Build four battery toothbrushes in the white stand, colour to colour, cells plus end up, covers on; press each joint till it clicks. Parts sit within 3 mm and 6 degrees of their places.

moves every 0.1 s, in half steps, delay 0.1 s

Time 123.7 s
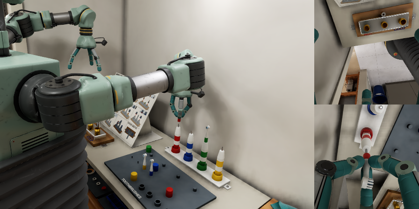C520 R530601499501600500409501458007t500488645i510505645m491505645e525539428 L416565553500600500585500448142t500582647i571459647m429459647e356519518

R497510498
R498514496
R498518496501500498500
R500518497
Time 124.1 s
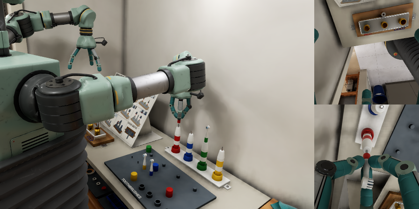C520 R530604499502600501409502459007t500488645i510505645m491505645e525540427 L416565553500600500585500448142t500582647i571459647m429459647e356519518

hold
R500506497
hold
hold
R498518496t500518490i477488484m521488485
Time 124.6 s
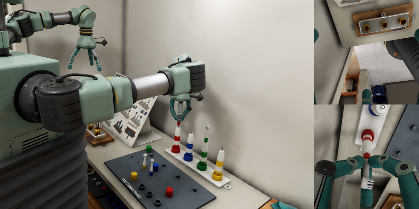C520 R530605499502600501409502459007t500488645i510505645m491505645e525541427 L416565553500600500585500448142t500582647i571459647m429459647e356519518

R498534496t500529479i465481467m533481469
R500542497t500533473i461479457m538478459
R500542497i462478458
R500540497t500532475
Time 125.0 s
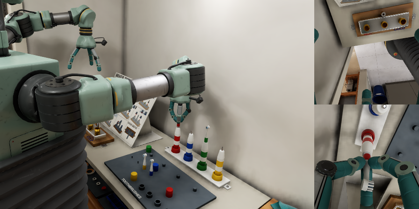C520 R530609499502600502409503459004t500490644i508506644m491505644e525544428 L416565553500600500585500448142t500582647i571459647m429459647e356519518

R501540496i463477461m538478459
R501534496
R502532494
R502518494
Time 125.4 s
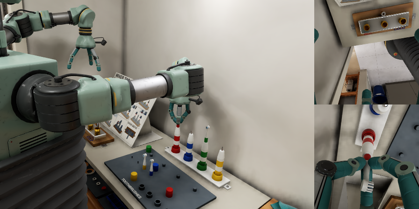C520 R530609500502600502409503459004t500490644i508506644m491505644e525544428 L415565553500600500585500448142t500582647i571459647m429459647e356519518

R502504494
R502494494
R499486494
R499484494
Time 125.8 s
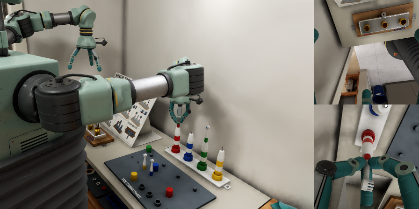C520 R530608499502600501409502459004t500490644i509506644m492505644e525544428 L416566554500600500585500448142t500582647i571459647m429459647e356519518

R498484493
hold
R498490496
hold
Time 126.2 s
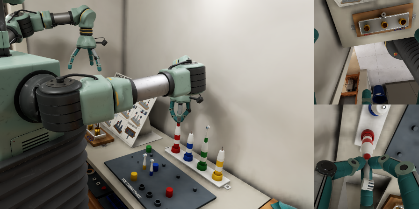C520 R530607499502600501409502459004t500490644i509506644m492505644e526543427 L416565553500600500585500448142t500582647i571459647m429459647e356519518

hold
hold
hold
R498496496
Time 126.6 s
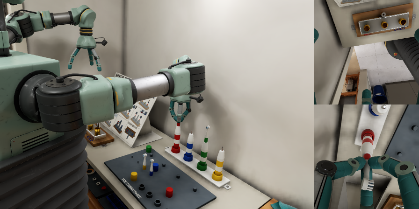C520 R530607499502600501409502459004t500490644i509506644m492505644e525542428 L416565553500600500585500448142t500582647i571459647m429459647e356519518

hold
R498500496500498500500t500518489i478487483m523487483
R500508497500496500500t500499500i499500500m501500500
R500512497500494500500t500499500i501501500m499501500
Rt500498500i502501500m498501500
Rt500497499i502501499m498501499
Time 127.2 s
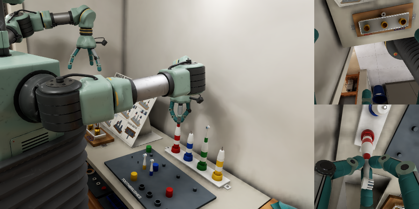C520 R530608499502600501410502457009t500487645i511507645m490506645e525543428 L416565553500600500585500448142t500582647i571459647m429459647e356519518

Rt500491500i507504500m492505500
R500484497t500486501i513507501m487508501
R500456497t500489502i511506502m489506502
R500420497i507503502
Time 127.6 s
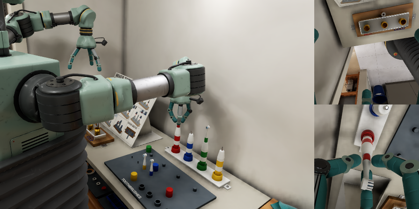C520 R531607499502600501410502456029t500477645i519511645m481511645e525542427 L416565553500600500585500448142t500582647i571459647m429459647e356519518

R498388496
R484394481
R459430454
R437484428
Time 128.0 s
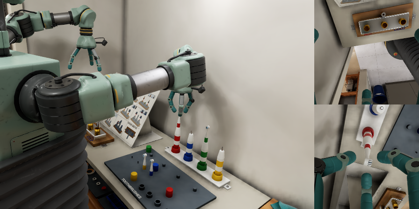C520 R530593498502600501410502456037t500473646i523513647m477513646e525533425 L416565553500600500585500448142t500582647i571459647m429459647e356519518

R425528411
R421556405500498503500
R419572404
R418580406
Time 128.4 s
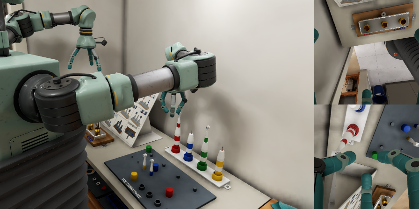C520 R518596485502600501410502456037t500473646i523513647m477513646e532537414 L416565553500600500585500448142t500582647i571459647m429459647e356519518

R420584407498498503500
R420586410
R422588411
R427586420499498502500
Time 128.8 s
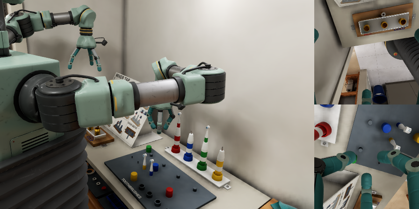C520 R506610472501600501411501455037t500473646i523513647m477513646e536546407 L416565553500600500585500448142t500582647i571459647m429459647e356519518

R440576433
R458556453
R476532472
hold
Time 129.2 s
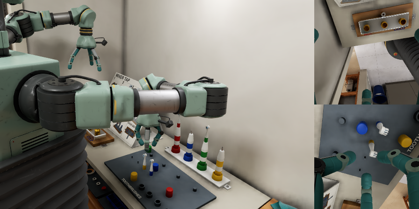C520 R497622462501600500411501454037t500473646i523513647m477513646e537553405 L416565553500600500585500448142t500582647i571459647m429459647e356519518

hold
hold
hold
R498536499t500504500i496498500m503498500
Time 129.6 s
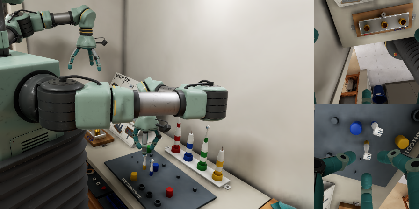C520 R496623461500600500411501454037t500473646i523513647m477513646e537553405 L416565553500600500585500448142t500582647i571459647m429459647e356519518

R498572499t500511500i489494500m510495500
R498594499t500511500
R500586497t500511500i490494500m510494500
R500560497t500503499i495497498m504498498
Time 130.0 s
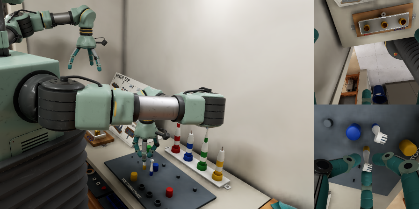C520 R496635461500600500411500454016t500484646i514508647m486508647e536560406 L416565553500600500585500448142t500582647i571459647m429459647e356519518

R500534497t500502500i497498500m502499500
R498514499t500502499i497498498m503498499
Rt500506498i492496496m507496497
Rt500501500i499499500m500499500
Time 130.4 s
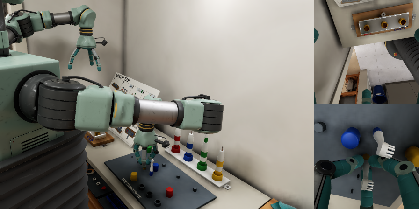C520 R496640461500600500411500454008t500487646i510506646m489506646e536563406 L416565553500600500585500448142t500582647i571459647m429459647e356519518

R498494499t500503498i495497497m504497497
R498472499t500507497i490494495m509495495
R501444498t500509495i487493492m512493493
R512410497i488493493
R526388495m511494494
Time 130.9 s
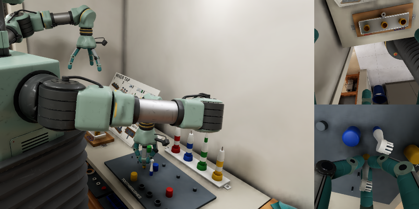C520 R496635461500600500411500454007t500488645i509505645m490506645e537559405 L416565553500600500585500448142t500582647i571459647m429459647e356519518

R556386492
R582396487
R606410485
R620422483499498502500
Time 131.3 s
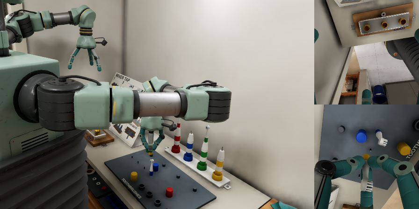C520 R505618460501600500411501454007t500488645i509505645m490506645e539549397 L416565553500600500585500448142t500582647i571459647m429459647e356519518

R628432483
R630440483500498500500
R633446483
R636450482501498498500
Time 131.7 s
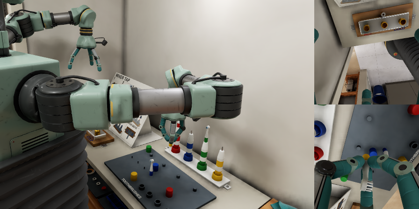C520 R525608457500600500412500453007t500488645i509505645m490506645e541543387 L416565553500600500585500448142t500582647i571459647m429459647e356519518

R637456481e501472478
R639460482
R639466482
R636476482498498499500
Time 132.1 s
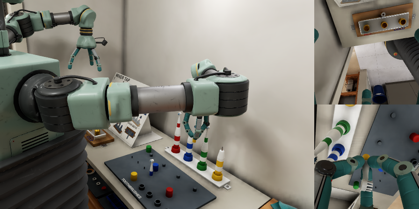C520 R550601454499600501412500453007t500488645i509505645m490506645e541539383 L416565553500600500585500448142t500582647i571459647m429459647e356519518

R616490485
R592504487
R557508490501498498500
hold
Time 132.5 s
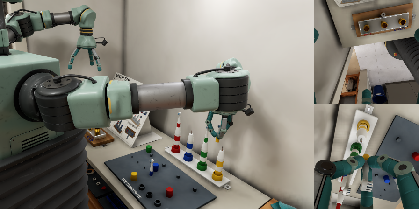C520 R565600452499600500412499452007t500488645i509505645m490506645e541539386 L416565553500600500585500448142t500582647i571459647m429459647e356519518

hold
hold
hold
hold
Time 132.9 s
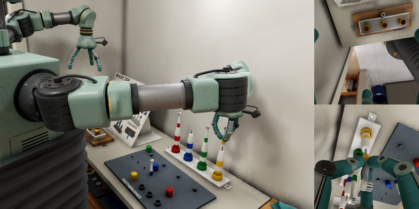C520 R568601452500600501412500452007t500488645i509505645m490506645e541539386 L416565553500600500585500448142t500582647i571459647m429459647e356519518

hold
hold
hold
R497496500
hold
hold
R496498499
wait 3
R498500499501510498500
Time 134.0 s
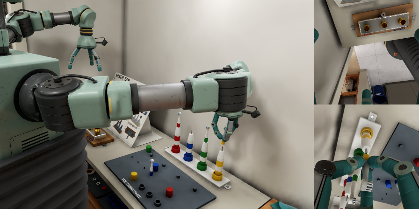C520 R568601452500600501412500452007t500488645i509505645m490506645e541539386 L416565553500600500585500448142t500582647i571459647m429459647e356519518

R498502499501518498500
R500510497501518498500
R498514496
R497518498
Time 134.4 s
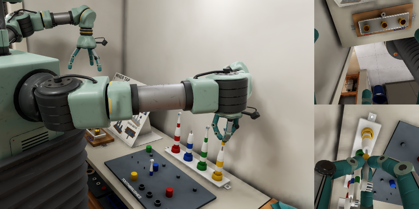C520 R568603452501600501409501459007t500488645i509505645m490506645e541540385 L416565553500600500585500448142t500582647i571459647m429459647e356519518

R497520498
hold
hold
hold
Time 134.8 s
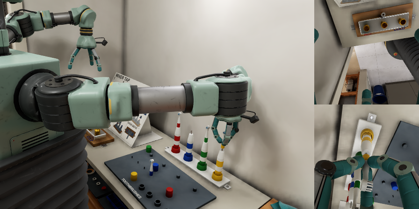C520 R568605452501600501409501460007t500488645i509505645m490506645e541542385 L416565553500600500585500448142t500582647i571459647m429459647e356519518

hold
R498518499t500517490i479487484m522488484
R498534499t500529479i466480467m534481468
R497542498t500533474i462478458m538478459
R497540498t500533474
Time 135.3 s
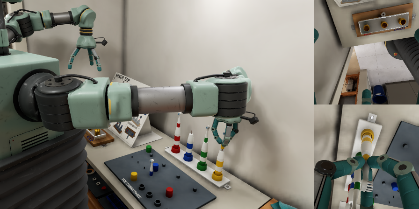C520 R568608452501600502409501460005t500489644i509504644m491506644e541543385 L416565553500600500585500448142t500582647i571459647m429459647e356519518

R498538496t500532475i462478459m537478461
R500534497i462478458
hold
R501532496
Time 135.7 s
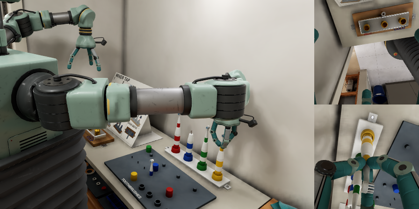C520 R567609452501600502408502460004t500490644i508504644m491506644e541544386 L415565553500600500585500448142t500582647i571459647m429459647e356519518

R501520496
R502504494
R501494496
R501486496
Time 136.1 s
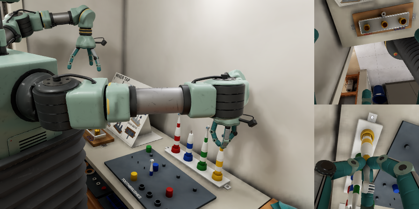C520 R568609452501600501408501460004t500490644i508504644m491506644e541544386 L416565553500600500585500448142t500582647i571459647m429459647e356519518

R498484496
R498484496
R495484496
hold
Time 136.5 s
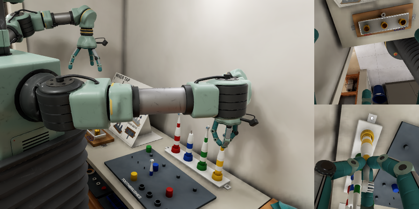C520 R568608452500600501409501460005t500490644i508504644m491506644e541543385 L416565553500600500585500448142t500582647i571459647m429459647e356519518

hold
hold
hold
R498502499500508500500t500518490i477487483m522487484
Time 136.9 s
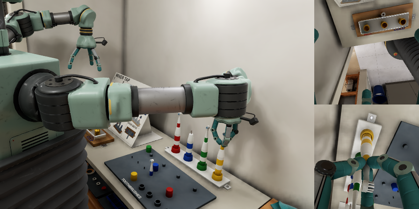C520 R568607452501600501409501460005t500490644i509504644m491506644e541543385 L416565553500600500585500448142t500582647i571459647m429459647e356519518

R498508499500516500500t500501500i499500500m501500500
R500508497500516500500t500499500i501501500m499501500
Rt500498499i502501499m498501499
Rt500497499i502501499m498501499
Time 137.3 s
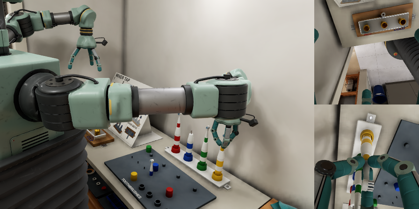C520 R568608452500600501406501466009t500487645i511506645m489508645e541543385 L416565553500600500585500448142t500582647i571459647m429459647e356519518

R497494498t500491500i508505500m493504500
R497470498t500487501i512508501m488506501
R497440498t500490502i510507502m490505502
R498404499t500494502
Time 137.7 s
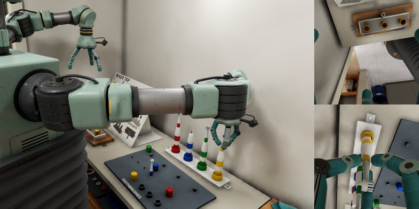C520 R568605452500600501406501467032t500475645i520512645m480512645e541542385 L416565553500600500585500448142t500582647i571459647m429459647e356519518

R491384498
R457404500500502500500
R417446497i501500500
R385494496m499500501
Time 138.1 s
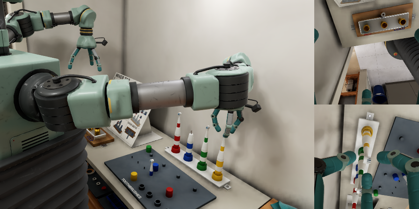C520 R565592452501600501406501467036t500473647i522513646m478513646e541535384 L416565553500600500585500448142t500582647i571459647m429459647e356519518

R371528495499504502500
R368550496
R368560496499504502500
R368566496502504501500
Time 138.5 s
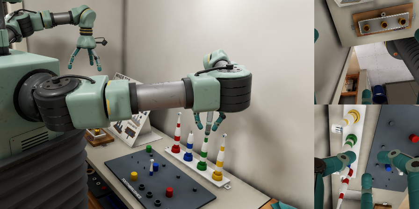C520 R544597452501600500405501469038t500473647i523513646m477514647e541538381 L416565553500600500585500448142t500582647i571459647m429459647e356519518

R368568496502504501500e501532518
R368570496500506503500
R370572497
R372576497499506502500
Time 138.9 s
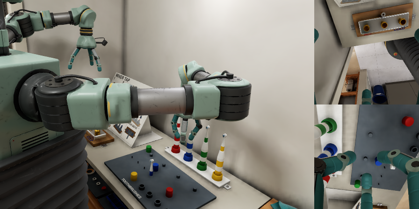C520 R523609452500600501404501471038t500473647i523513646m477514647e542544383 L416565553500600500585500448142t500582647i571459647m429459647e356519518

R378576496
R395570496
R415560496
R447540498
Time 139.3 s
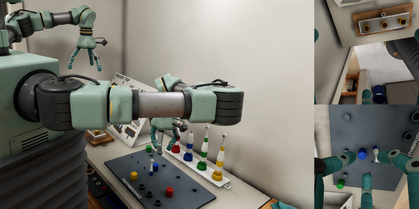C520 R508619452500600500404500473038t500473647i523513646m477514647e541551391 L416565553500600500585500448142t500582647i571459647m429459647e356519518

hold
R490506497
hold
hold
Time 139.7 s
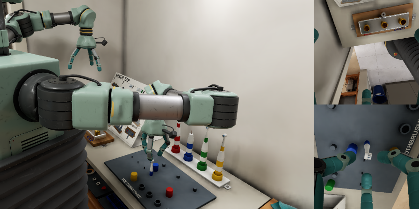C520 R503623452500600500404500473038t500473647i523513646m477514647e540553393 L416565553500600500585500448142t500582647i571459647m429459647e356519518

hold
hold
R498498499500502500500
R500498497
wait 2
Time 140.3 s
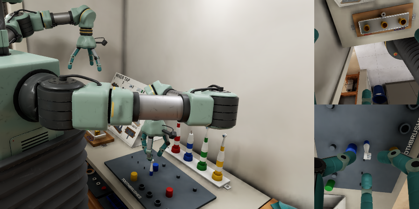C520 R503623452500600500403500474038t500473647i523513646m477514647e540553393 L416565553500600500585500448142t500582647i571459647m429459647e356519518

R500536497t500508500i493496500m508495500
R498572499t500512500i490494500m511493500
R498592499t500512500i490494500m511493499
R498584499t500505500m506497499
R500560497t500505500i495498500m505498500
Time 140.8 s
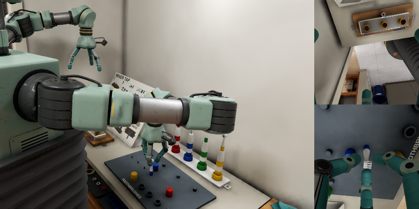C520 R503633452500600500403500474016t500485647i514508647m486507647e540560394 L416565553500600500585500448142t500582647i571459647m429459647e356519518

R500534497t500502499i498499499m503499499
Rt500506497i494497496m507496496
R498504499t500502499i497498499m503498499
Rt500505498i493496497m507496497
